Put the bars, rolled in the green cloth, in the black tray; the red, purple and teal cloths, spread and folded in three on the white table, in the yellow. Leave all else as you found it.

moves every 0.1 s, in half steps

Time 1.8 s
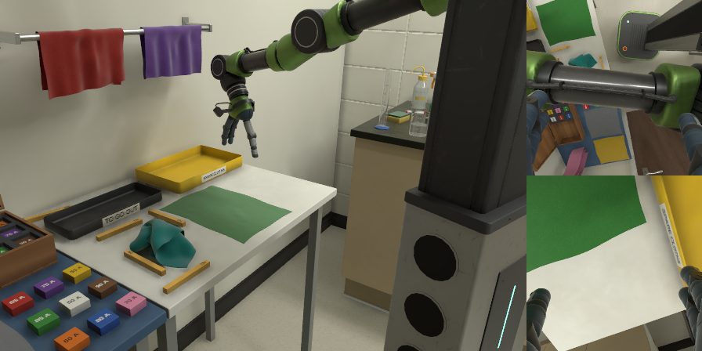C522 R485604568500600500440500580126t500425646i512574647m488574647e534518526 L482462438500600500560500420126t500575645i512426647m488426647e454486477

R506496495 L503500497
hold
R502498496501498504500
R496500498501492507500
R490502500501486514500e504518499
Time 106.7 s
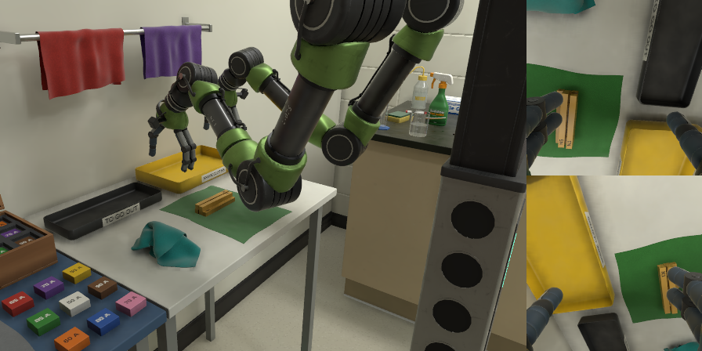C522 R469595570487599504570512430105t500439646i512561647m488561647e555585521 L440600525489599504416489553104t500562646i512442646m488440647e504584448

R497526484499498496500t500505500i500496500m500496500 L501518502t500496500m500505500
R496526483499498496500t500505500i500495500m500495500 L503518500500500497500t500496500i500506500m500505500
R498528481501496494500t500505500i500495500m500495500 L503518500499500496500t500496500m500505500
R498526481t500505500i500495500m500495500 L503520500t500492500i500506500m500505500
R499528483500496497500t500505500i500495500m500495500 L501522502t500496500m500505500
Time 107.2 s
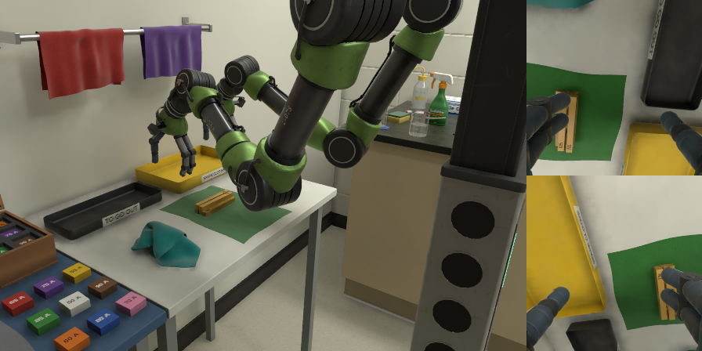C522 R468601566490599504572510432091t500446646i512554647m488554647e555586519 L440605526492600503416491553089t500555646i512449646m488447647e504584448

R499530483500498497500t500505500i500495500m500495500 L501522502500500497500t500493500i500506500m500505500
R499530483499498496500t500505500i500495500m500495500 L501522502m500505500
R497530484499498496500t500505500i500495500m500495500 L503522500499502496500i500506500m500505500
R499530486499496496500t500505500i500495500m500495500 L503522500t500496500m500505500
R499532486499496496500t500505500i500495500m500495500 L501522502499502496500t500496500i500505500m500505500
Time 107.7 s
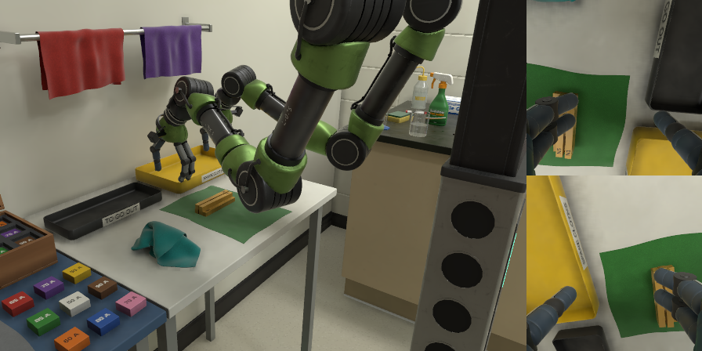C522 R467608563493600503574507433077t500453646i512547647m488547647e557587517 L440610526494600503416493554076t500548646i512456646m488454647e504584447

R499530486t500505500i500495500m500495500 L501524502t500496500i500504500m500505500
R498530488499498496500t500505500i500495500m500495500 L501522502500500497500t500492500i500505500m500505500
R500528490t500505500i500495500m500495500 L503522500t500495500i500505500m500505500
R499528493500498497500t500505500i500495500m500495500 L502522499499500498500t500492500i500505500m500505500
R501528494500498497500t500505500i500495500m500495500 L500522500499500498500t500495500i500505500m500505500
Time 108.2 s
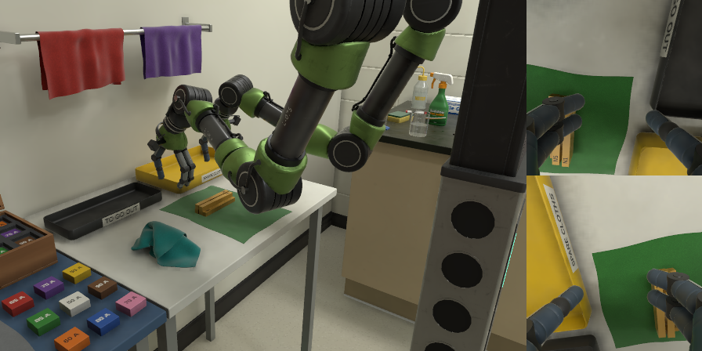C522 R467615561496600502575504434063t500460646i512540647m488540647e558588516 L440615527496600502416496554061t500540646i512463646m488461647e504584447

R501528494t500505500i500495500m500495500 L500522500t500495500i500505500m500505500
R500528497499498498500t500505500i500495500m500495500 L500524500500500497500t500495500i500505500m500505500
R499530498497498497500t500505500i500495500m500495500 L500528500500500497500t500495500i500505500m500505500
R498532501t500505500i500495500m500495500 L498532501497500497500t500495500i500504500m500505500
R497536503499498498500t500505500i500495500m500495500 L497534503t500495500i500505500m500505500
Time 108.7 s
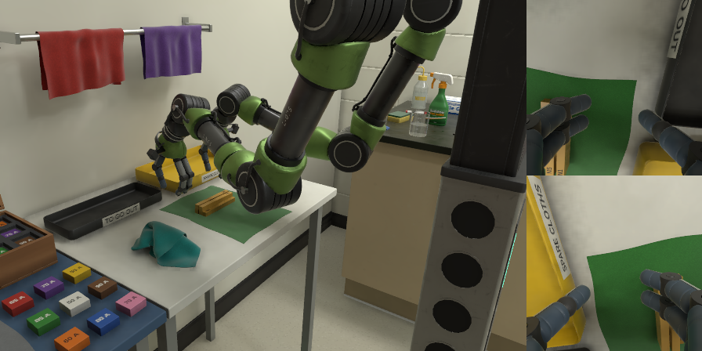C522 R466622561498600501576502435049t500468646i512533647m488533647e558588516 L440621527498600501416498554047t500533646i512469646m488467647e504584447

R497536503499498498500t500505500i500495500m500495500 L495536504499500498500t500495500m500505500
R497536503t500505500i500495500m500495500 L496536501499500498500t500498499i500501500m500501500
R497532503499500498500t500504500i500495500m500495500 L496534501t500494498i500504499m500504499
R496528501499500498500t500505500i500495500m500495500 L497528500499500498500t500495500i500505500m500505500
R497522500i500495500m500495500 L498522501
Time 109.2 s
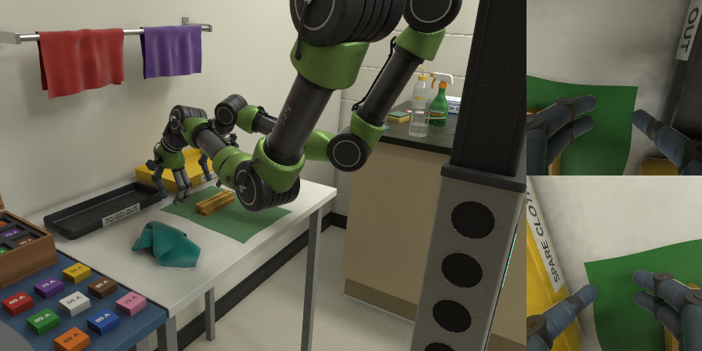C522 R465629562500600500577500436035t500474646i512526647m488526647e558588516 L439629528500600500416500554034t500526645i512475646m488473646e503584447

R497514500t500506498i500496499m500496499 L498516501m500504501
Rt500512496i500491498m500491498 Lt500498500m500502500
Rt500499500i500498500m500498500 Lt500494498i500504499m500504499
R502498499 Lt500499500i500501500m500502500
Rt500494502 Lt500501500m500501500
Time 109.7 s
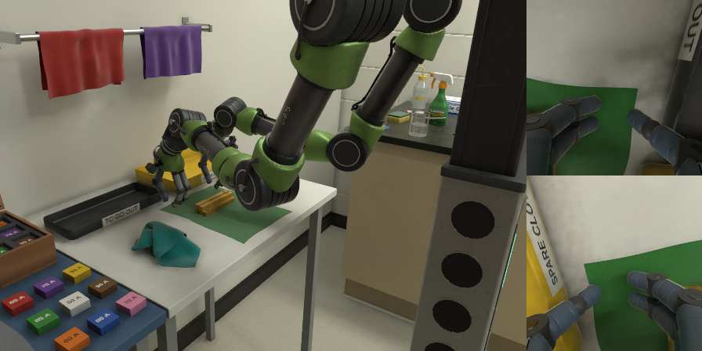C522 R465631562500600500577500436027t500477645i512522646m488522646e557587516 L438631528500600500416500554027t500522645i512478646m488477646e503583448

Li500499501
Ri500501500m500501500
hold
hold
R500498497
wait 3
R502500499 L502500499
R502502499 L502502499
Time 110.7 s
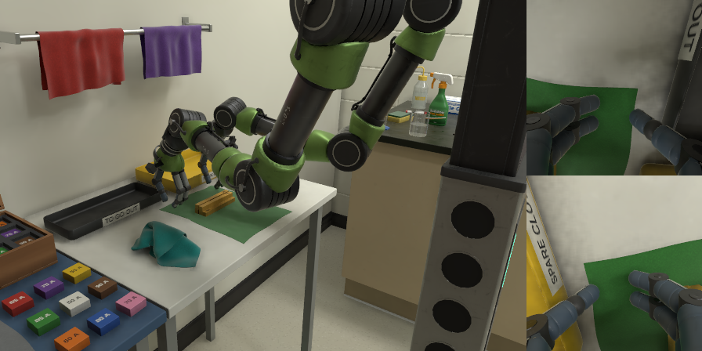C522 R465631562500600500577500436029t500476645i512523646m488523646e557587516 L438631528500600500416500554029t500524645i512477647m488477647e503583448

R502506499 L503506497
R502508499 L502508496
R502512499 L502510496
R503512497 L502512496
R503512497 L502512496
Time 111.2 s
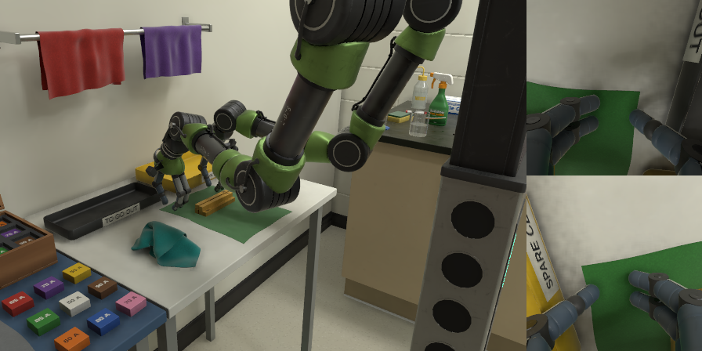C522 R465633562500600500577500436029t500476645i512523646m488523646e558588516 L439633528500600500416500554029t500524645i512477647m488477647e503584447

R503510497 L502512496
R500508497 L500510497
R500506497
hold
Rt500499500
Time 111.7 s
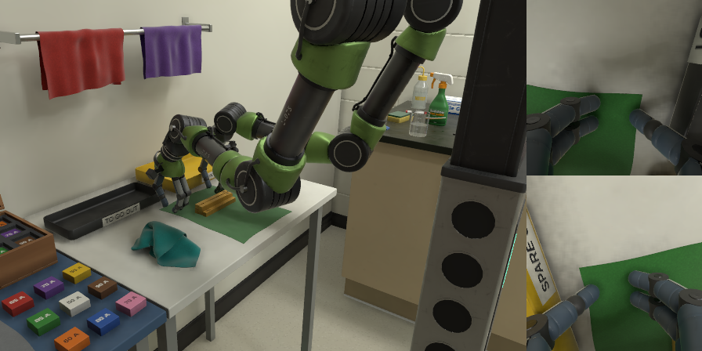C522 R465634561500600500577500436029t500476645i512523646m488523646e558588516 L439634527500600500416500554029t500524645i512477647m488477647e503584447

hold
Li500499500
Rt500499501 L502502499
hold
R503502497t500505499i500496499m500496499 L503502497t500496499i500504499m500504499
Rt500511497i500492498m500492498 Lt500491497i500508498m500508498
R505504496t500516494i500488496m500487496 L505502496t500485495i500512497m500512497
R506502498t500513495i500489497m500489497 Lt500487495i500511497m500511497
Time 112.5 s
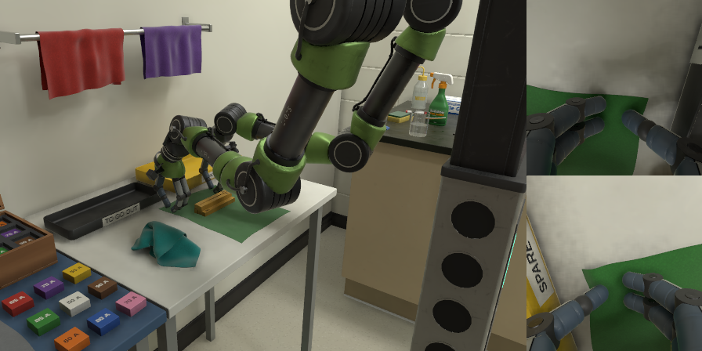C522 R465635561500600500577500436009t500488642i512515644m488514644e558588516 L439635527500600499416500554011t500513642i512485644m488485644e503584447

R506500498t500509497i500491498m500491498 L505500496t500490497i500509498m500509498
R506496498 L505498496t500497500i500504499m500504499
R506496495i500497500m500497500 L506498495t500509505i500493503m500493503
Rt500500502i500498501m500499501 Li500493504m500493504
R505500496t500499502i500500501m500500501 L505498496t500506503i500496502m500497502
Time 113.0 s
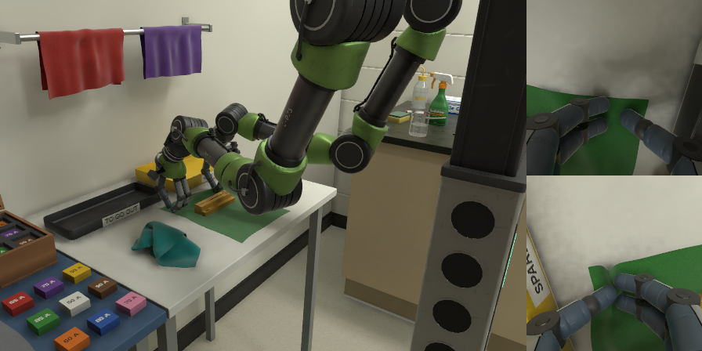C522 R466635561500600500577500436000t500493641i512508644m488508643e559588515 L440635527499600500416500554012t500516644i512486645m488486645e504585446

R505500496i500499501m500499501 Lt500501502i500499502m500499502
Rt500501500 L505500496t500497500i500502500m500501500
R505498496i500498500m500498500 L505500496t500491497i500506498m500506498
R505500496t500502500 L506500495t500485493i500511496m500511496
R505500496t500503499i500497499m500497499 L505500496
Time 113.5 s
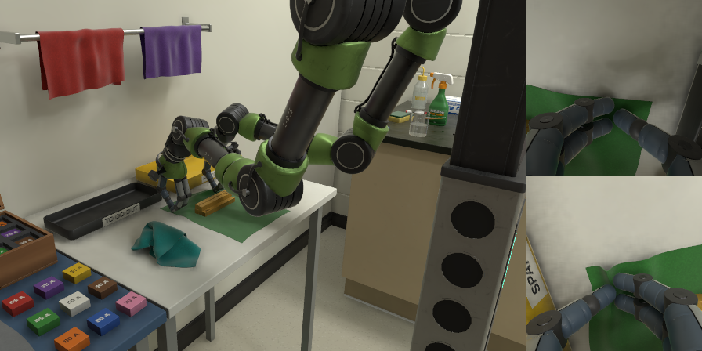C522 R467635560500600500577500436000t500493642i512508644m488507644e560588515 L440635526500600500416500554000t500505641i512493643m488494643e504585446

R505500496t500507497i500494498m500494498 L505498496i500507498m500507498
R505500496t500508497i500493498 Lt500498500i500503499m500503499
R505500496m500495498 L505498496t500508506i500495504m500495504
R505500496t500507497i500493497m500495498 L505500496t500508504i500496502m500496502
R505500496t500507497i500493497m500494498 L505500496t500501501i500501500m500501500
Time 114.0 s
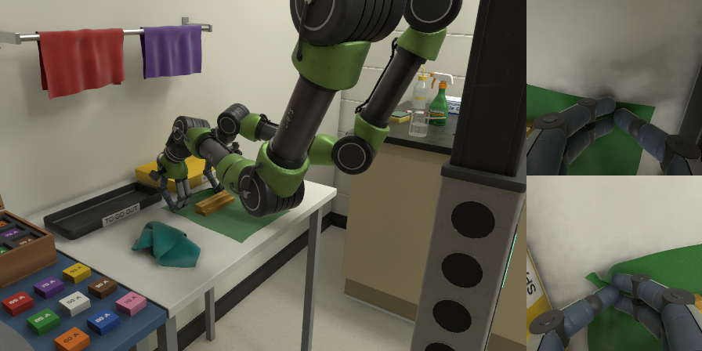C522 R467635560500600500577500436000t500495641i512506644m488505644e560589515 L441635526499600500416500554000t500509644i512492645m488493645e505585445

L505500496t500499501i500502501m500502501
Lt500499502
L503498497t500500502
Rt500508497 Lt500498501i500503501m500503501
Lt500496501i500504501m500504501
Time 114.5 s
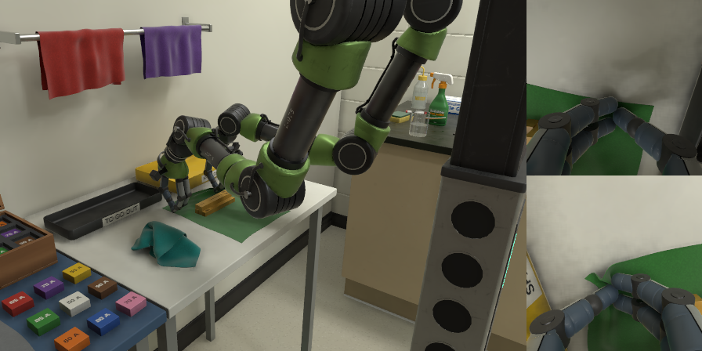C522 R468635559500600500577500436000t500495642i512506644m488505644e561589515 L441634525499600500416500554000t500507645i512495647m488496647e505585445

Rm500494497 Li500505500m500504500
Rt500508496i500492497m500493497 Lt500495500m500504500
Lt500495498i500505498m500505498
Lt500489494i500510495m500510495
Lt500483491i500515493m500515493
Lt500483491m500515493
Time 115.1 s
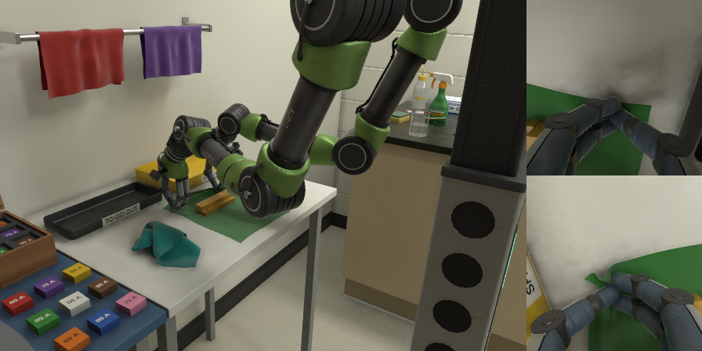C522 R468635559500600500577500436000t500496642i512506645m488505644e561589515 L441634525499600500416500554000t500504645i512498647m488498647e505585445

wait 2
L502498499
L502494499t500485492m500513494
L500488500t500490494i500507495m500507495
L500486500t500497498i500501498m500501498
L501488502t500509501i500489500m500489500
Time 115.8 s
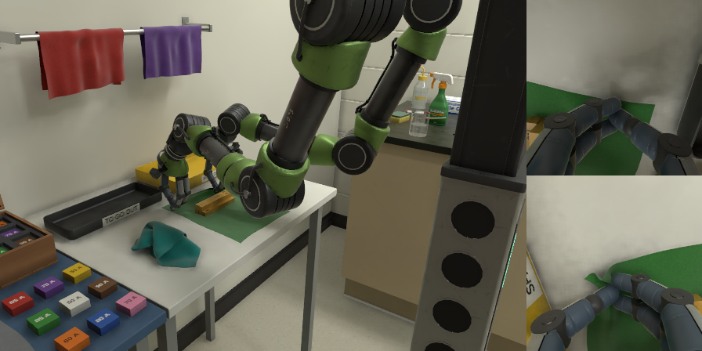C522 R468635559500600500577500436000t500496642i512506645m488505644e561589515 L441633525500600500416500554000t500504645i512497646m488497646e505585445

Lt500504501i500495500m500495500
L503496503t500512501i500488501m500488501
L502496506t500504500i500496500m500496500
L505498509t500509500i500491500m500491500
L505498509t500503500i500497500m500497500
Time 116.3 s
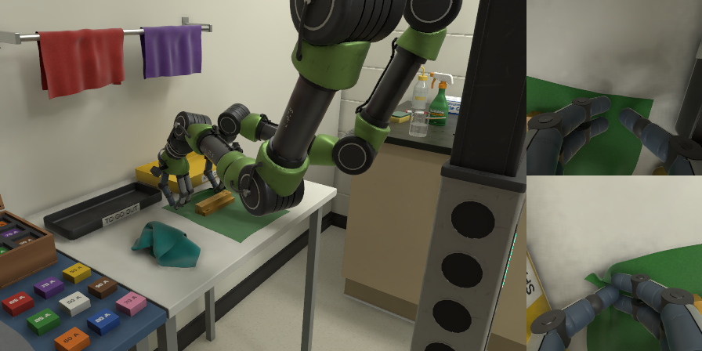C522 R468635559500600500577500436000t500496642i512506645m488505644e561589515 L442632527500600500416500554011t500515646i512486646m488486646e505585446

L505498509t500508500i500492500m500492500
L502496509t500503500i500496500m500496500
L502498506t500507500i500493500m500492500
L501498504i500495500m500495500
L503502503
